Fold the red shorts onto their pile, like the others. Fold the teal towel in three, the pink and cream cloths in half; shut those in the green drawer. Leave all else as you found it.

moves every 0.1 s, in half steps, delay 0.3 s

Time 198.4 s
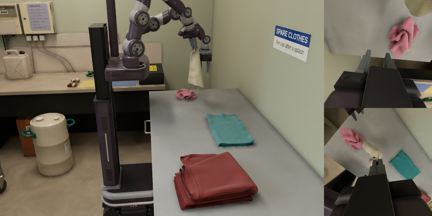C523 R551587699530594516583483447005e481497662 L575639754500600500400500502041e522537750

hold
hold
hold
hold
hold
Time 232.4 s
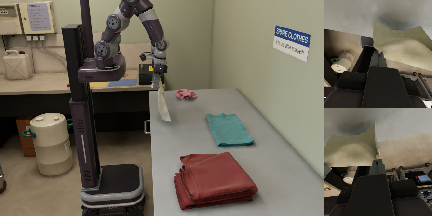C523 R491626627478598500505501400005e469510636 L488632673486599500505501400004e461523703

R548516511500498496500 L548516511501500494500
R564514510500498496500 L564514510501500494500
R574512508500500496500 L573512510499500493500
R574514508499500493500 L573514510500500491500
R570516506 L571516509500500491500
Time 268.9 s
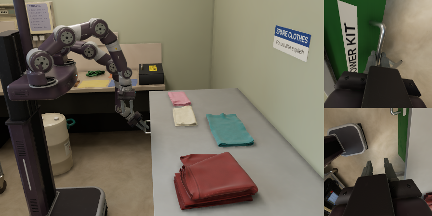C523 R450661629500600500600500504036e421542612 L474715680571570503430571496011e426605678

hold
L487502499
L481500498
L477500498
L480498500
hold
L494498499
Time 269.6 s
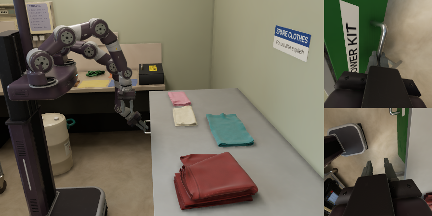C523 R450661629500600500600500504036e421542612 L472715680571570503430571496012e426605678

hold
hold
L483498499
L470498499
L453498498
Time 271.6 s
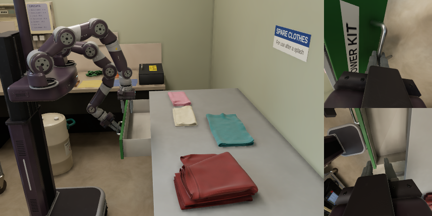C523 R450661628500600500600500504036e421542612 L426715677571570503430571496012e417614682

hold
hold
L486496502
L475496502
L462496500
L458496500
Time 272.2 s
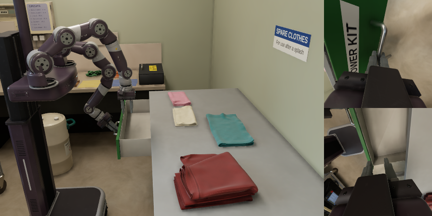C523 R450661628500600500600500504036e421542612 L423715677571571503430571496012e416615682

L452496499
L452496499
L460496501
L471496500
L484496501
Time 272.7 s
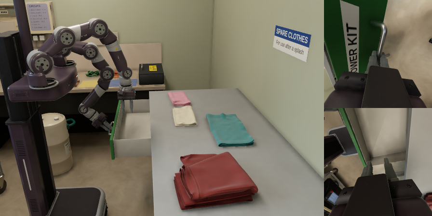C523 R450661629500600500600500504036e421542612 L412715677571570502430571496012e411619686

hold
hold
L496496503502500501524
hold
hold
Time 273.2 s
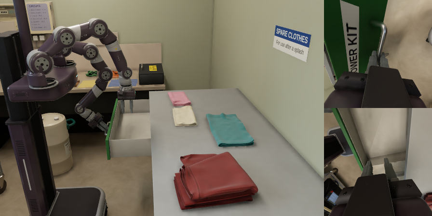C523 R450661629500600500600500504036e421542612 L410715677571571503430571496012e409621689

hold
hold
hold
R500498496500502500500 L487490499
R503498493500506500500 L475478497
R508498488500510500500 L469466496501500503500
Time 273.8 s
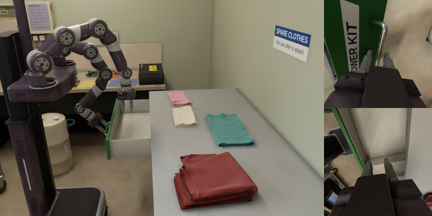C523 R450661629500600500600500504036e421543612 L410715677571571503429571496036e409620689

R512498484501514498500 L472460498501500507500
R514498480501516498500 L483460499499500515500
R514498480501518498500 L492460498500500524500
R514498480501520498500 L497460496501498531500
R515498478501520498500 L501458498501498531500
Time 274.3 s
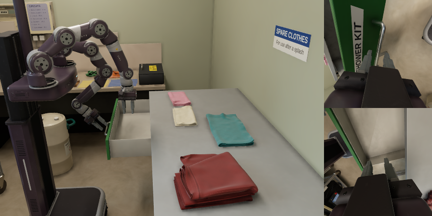C523 R453661625500600500600500492036e422543609 L403705677564577503423564496036e409615694

R515498478501520498500 L505458498501498531500
R514498480501520498500 L509460500501500531500
R511498481500516500500 L512466499502500525500
R509498486500510500500 L510476498500498518500
R503498493501506498500 L505486498499498511500
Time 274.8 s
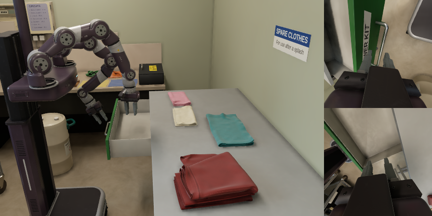C523 R457661620501600501597499475036e424543605 L404696676542591503409542496036e425592681

R499498497 L503494499500500504500
R498498499
hold
hold
hold
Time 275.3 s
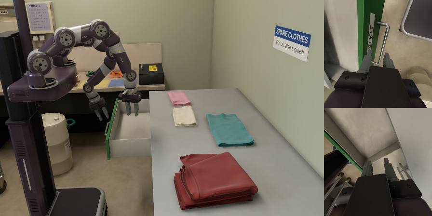C523 R458661618502600501596498470036e425543604 L406693676534594504406534495036e428584678

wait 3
R505500494500506500524 L505484498498496504524
R513500486500512500500 L515468496496490509500
R520500476501518498500 L529454494495484515500
R524500472501522498500 L537444491494480522500
R527498471501526498500 L543444489492478523500
R525498470501526498500 L545450488492478523500
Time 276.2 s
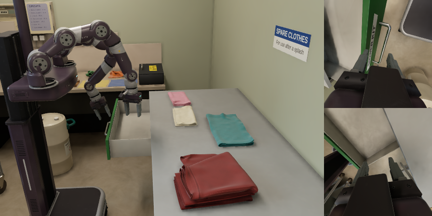C523 R461662616502600501593498463060e426544602 L409687676528596503405528488060e429573676

R524500473501524498500 L547458489493476519500
R523500475501524498500 L551464491494472513500
R520500476501522498500 L555470491497470507500
R520500476501522498500 L558474490497468505500
R517500477501522498500 L559478488497468505500
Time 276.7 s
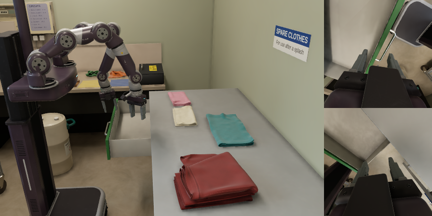C523 R468662609503600501582498442060e429546597 L422675673510599501407510465060e428549673

R517500477501520498500 L558480490498470504500
R515498483499516497500 L548484492498474504500
R510498487498514499500 L538490494497480501500
R510498489500512500500 L533492496497484501500
R510500489501512498500 L534490494497484501500
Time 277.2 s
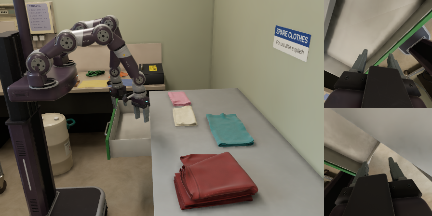C523 R473662603504600502570498429060e431548593 L436670670506600501419505442060e427543670

R511500485501514498500 L539490492499478502500
R515500483501516498500 L547492489499474502500
R518500480501520498500 L553492490500472500500
R519502478501522498500 L558492490498470499500
R522502477501524498500 L561492487499468497500
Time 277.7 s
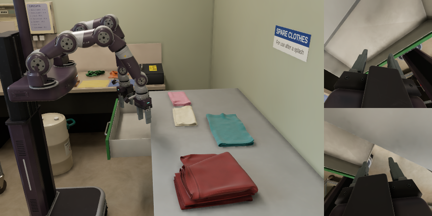C523 R477662600505600501561498421060e433550590 L446668669504600500431502428060e427543669

R524500478502524496500 L560494486498468499500
R522500477502524496500 L561494487499468497500
R521500479502524496500 L561494489499468497500
R521502479504522497500 L559496488497468496500
R524502478505522498500 L557496487493470497500
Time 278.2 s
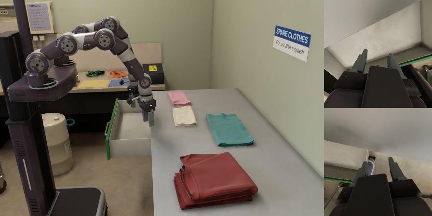C523 R483663594507600501542498409060e434553586 L463666665504600500454501411060e429547667

R523502480508522497500 L555498486491470496500
R523502480510522498500 L555496486490470493500
R525502481510522498500 L555498486490470493500
R525502481510522498500 L552498487490470493500
R520502485510520498500 L543498489491476496500
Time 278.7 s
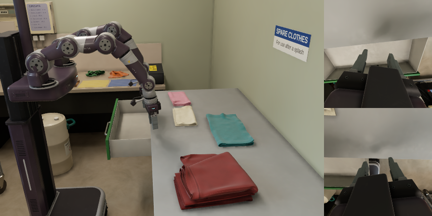C523 R490664588509599505522503403060e436557581 L479665662507600496482497402060e432554667

R514502489507514499500 L530498492493482497500
R507500494503508499500 L517498497495490496500
hold
R498496499501500498500
hold
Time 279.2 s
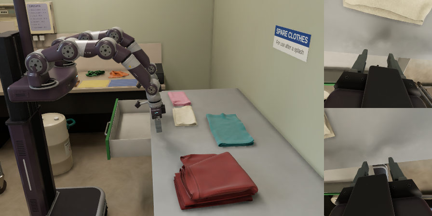C523 R495666584511599511505510401060e438561577 L491665659512599491504490401060e434560667

L498498499500500500500
hold
hold
B503499500
B510498500
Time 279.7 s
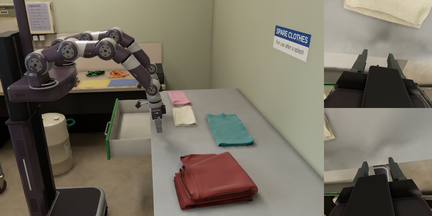C523 R496665584512599511505511401060e438561577 L491665659513599490505490401060e434560667

B518497500
B526496500
B533494500
B540492500
B546491500
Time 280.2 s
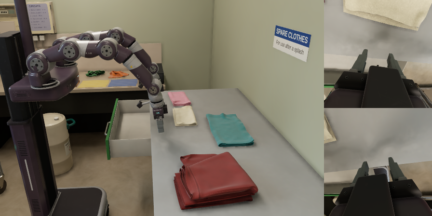C523 R501665583512599511505511401060e445562576 L496665658513599490505489401060e441561666

B551491500
B555490500
B558490500
B560489500
B560489500
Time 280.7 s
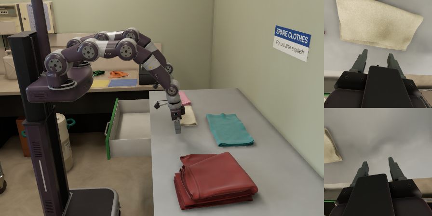C523 R525665580512599511505511401060e470561572 L521665655513599490505490401060e466561663

B560489500
B558490500
R497496501 B555490500
B550491500
B546491501
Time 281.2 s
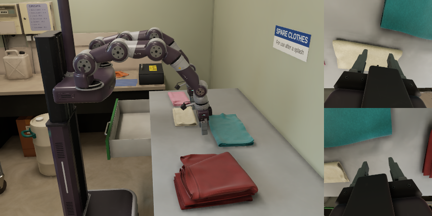C523 R558665576512599511505511401060e502561568 L553665651513599490505490401060e499560659

B540492500
B533494500
B526496500
B518497500
B509498500
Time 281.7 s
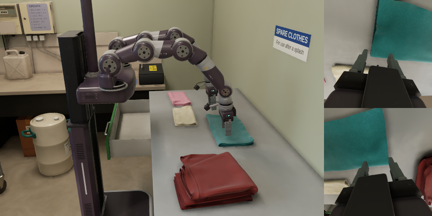C523 R583665572511599511505511401060e526561565 L579665647512599490505490401060e522560656

hold
hold
hold
hold
hold
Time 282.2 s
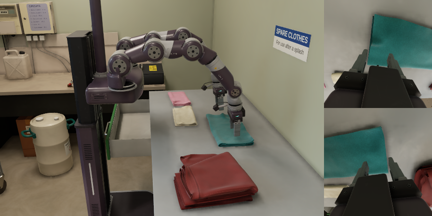C523 R589665572512599511505511401060e531560564 L585665647512599490505490401060e527560655

hold
hold
hold
R500506500500500500504 L502506501500500500504
R504516500502500501500 L507516499497502501500
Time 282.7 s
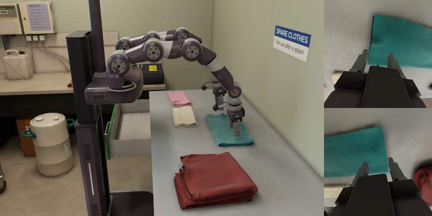C523 R589665572512599511505511401060e531561564 L585665647512599490505490401060e527560655

R509524500503500504500 L512526497496502503500
R509530500503500504500 L512532497496502503500
R504536500503500504500 L510536498496502503500
R503536499504500502500 L505534498
R500536500 L501536498498500499500
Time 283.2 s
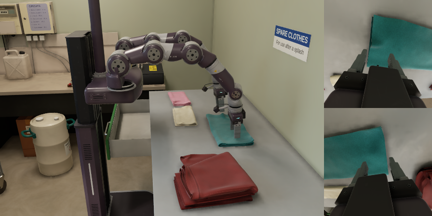C523 R591671572509599513505512401064e532569564 L587671646510599488504488401064e528569655

R499536502 L498536499498500499500
R497530501 L497530501
R497520501 L497520501
R497510501 L497510501
hold
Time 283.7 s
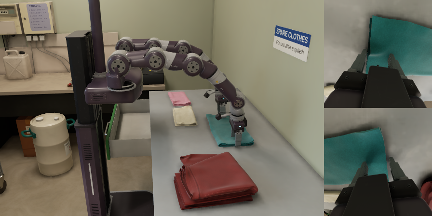C523 R592680572508599514505514401064e532580563 L588680646509599487503486401064e528581656

hold
R497504505504500502492 L497506496496500500492
R498504510506500501500 L498506490493500501500
R499504513509500500492 L498506486491500500492
R498504514509500500500 L499506484491500500492
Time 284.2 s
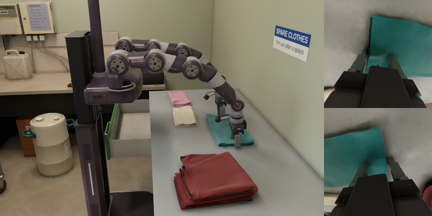C523 R592681572508599514505514401064e532582563 L588681646510599486503486401064e528582656

R498504514509500500492 L499506484489500499492
R497506516509498500500 L499506484490500498492
R498506510506498501492 L499506488492500498492
R498506508 L499506493496500500492
R498504504502500501492 L499506497498500499492
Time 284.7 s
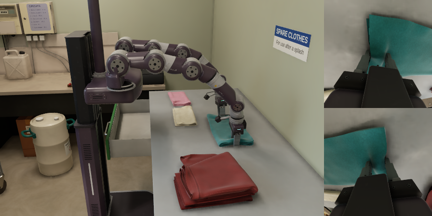C523 R591681574508598521505520402042e532583562 L588681643509597480504479402042e528583657

R499504502501500498500 L499506497498500499492
R498504499501500498492 L498504499500500500492
hold
R496504498500500500492 L497504501500500500492
hold
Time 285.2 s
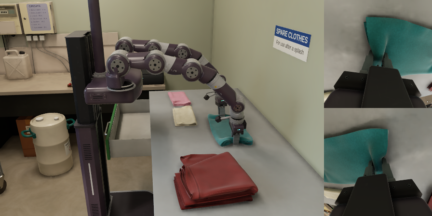C523 R592681576508597523505523403021e532583562 L589681642509597478503477403025e528583657

R496506498497500501492 L497506501500500500492
hold
R496506498
hold
R496502498498500499492 L495502502500500500491
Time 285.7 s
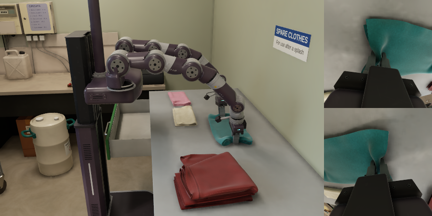C523 R592681576508597524505523403015e532583562 L589681642510597477503477403018e528583657

R495492497 L495494502500500500491
R495480497497502501493 L494482504502500501493
R494466495497502501493 L493466506502500501493
R492454494497500501494 L491454505503500499494
R489448495496500500500 L489448506503500499494
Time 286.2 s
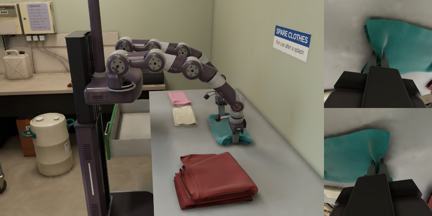C523 R591679576508597524505523403013e532580562 L588679642510597477503477403012e528580657

R487448494494500499500 L486448507504500500494
R485450495 L486450507507500499500
R483452494494500499500 L484452506
R481450493 L481452507506500501500
R480456495494500499500 L480456506506500501500
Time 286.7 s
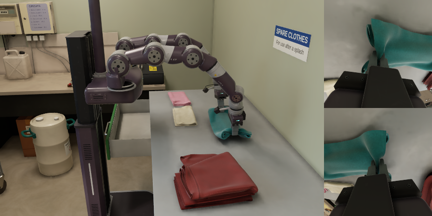C523 R589667576508597522505521402013e532565563 L586667642511597479503479402011e528565656

R483464494494500499500 L482464505505500498500
R487476494 L487476505
R492488494
L497494507
hold
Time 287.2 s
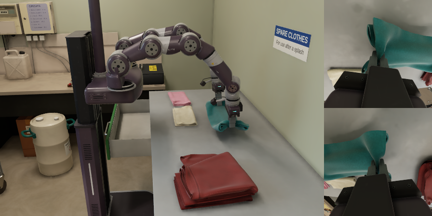C523 R585658576509598519505519402013e529554564 L582658642512598482503481402011e525553655

hold
R496496494496500498500
hold
hold
L497498505
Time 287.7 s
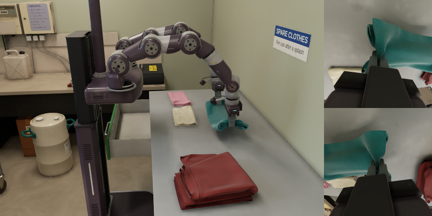C523 R585658576509598519505519402013e529553564 L582657642511598482503481402011e525553655

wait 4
B499501500
B494507500
B485515499
B476524499
B469532499
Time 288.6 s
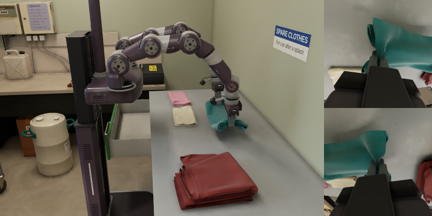C523 R585658576509598519505519402013e528553565 L582658642511598482503482402011e524553656

B463538499
B458543498
B455545498
B454546498
B456545499
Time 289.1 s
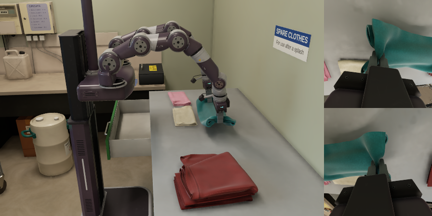C523 R568658591510598519505518402013e509553581 L565657657511598482503481402011e506553672

B459543499
B463538499
B469531499
R502498490 B477524499
B485515499
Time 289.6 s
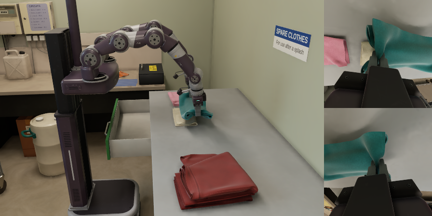C523 R541657615510598518504518402013e485553603 L539657681511598481502481402011e483553694

B494506500
hold
hold
hold
hold
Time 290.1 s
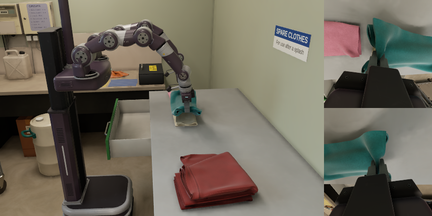C523 R534657621510598518504518402013e478554610 L532657687511598482502481402011e475554701

hold
hold
hold
hold
R497498501500500500500 L497498501500500500500
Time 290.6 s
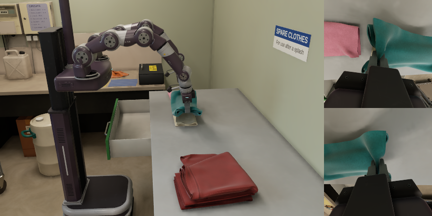C523 R534658621510598519504518402013e478553610 L532657687511598482502481402011e475553701

hold
hold
hold
hold
hold
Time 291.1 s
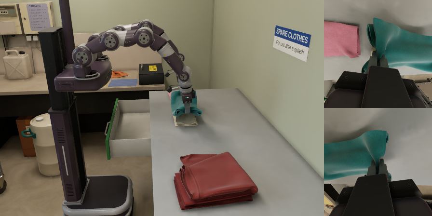C523 R534658621509598519504519402012e478554610 L532658687511598481502481402010e475553701

hold
hold
hold
hold
hold
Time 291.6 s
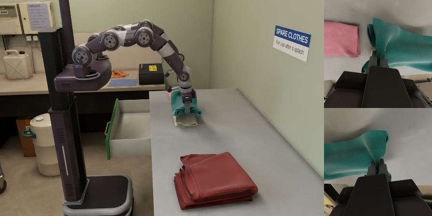C523 R534658621509598519504519402012e478554610 L532658687511598481502481402010e475553701

R483496499496500500500 L482496505504500500500
R465496504493500501500 L464496510508500502500
R446496508489500504500 L444498516509500504500
R432498512487500505500 L430498518513498506500
R427498514485498504500 L424500522514498507500
R425500513484498506500 L424500522514500507500
R426500512484500506500 L424500522514500507500
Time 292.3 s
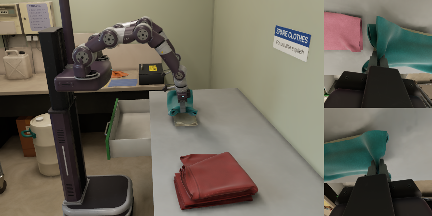C523 R523658624507599512504512401012e475547613 L520658689509599488503488401010e473547700

R425500513484500506500 L424500522516498508500
R424500515489498504500 L423500523513498506500
R424502515494498504500 L425502524
R426504516496500505500 L425504524505500504500
R425504518 L425504524
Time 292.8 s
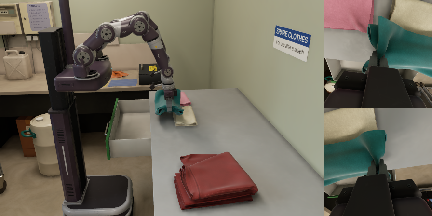C523 R506659628504600503505502400012e470540621 L503659693504600498504498400010e469539698

R425506518496500503500 L426504527503500504500
R425506518 L426506527503500504500
R426506516498500504500 L426508525503500504500
R424508515 L426508525
R425512513498500504500 L426510525501500503500
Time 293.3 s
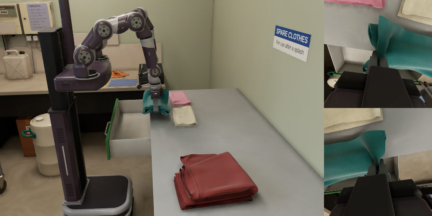C523 R487661633502600501504501400012e465537627 L484661699502600499504499400010e466536701

R425514513 L425512522
R421518514 L424516522
R417524512 L421522523
R424530511e496530542 L426528521
R437534508e500538542 L439534518
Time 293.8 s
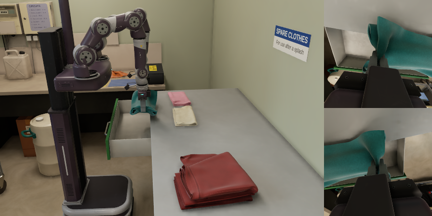C523 R466665639501600501504501400012e461538635 L462665705501600499504498400010e466538705

R456542504 L458542514
R473550501 L476548509
R486560498 L488558507
R488568497 L492566507
R491560496 L493560506
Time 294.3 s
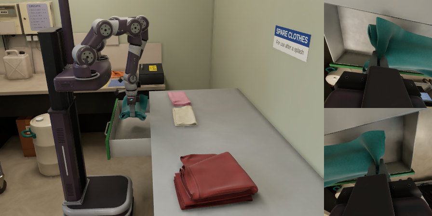C523 R455675642500600501504501400012e461549644 L451675708500600499504499400010e470551710

R492546494 L496546505
R494524493 L496524503
R494508493
hold
hold
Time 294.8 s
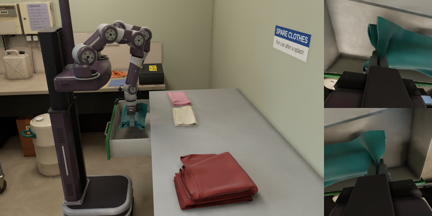C523 R454689642500600502504502400012e463563647 L450690709500600499504499400010e472566711

hold
hold
hold
hold
R499504493 L505504503
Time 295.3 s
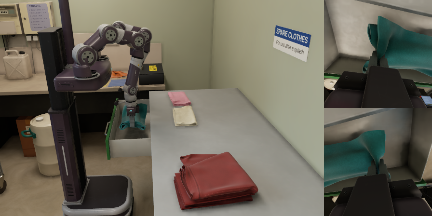C523 R454690642500600502504502400012e463564647 L450690709500600499504499400010e472566711

R505512494 L510514502
R511524494 L514522502
R516530494 L518528504
R514534493 L518534504
R510536494 L515536505
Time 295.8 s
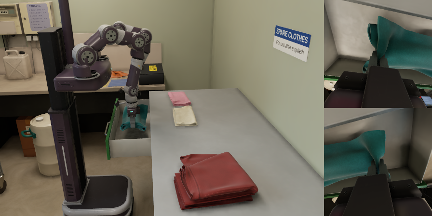C523 R456693642500600502504502400012e465566646 L452693709500600499504499400010e473569711

R507536494 L509536504
R504536495 L507536503
R498536495 L501534503
R490534493 L495534502
R479532492 L484532501
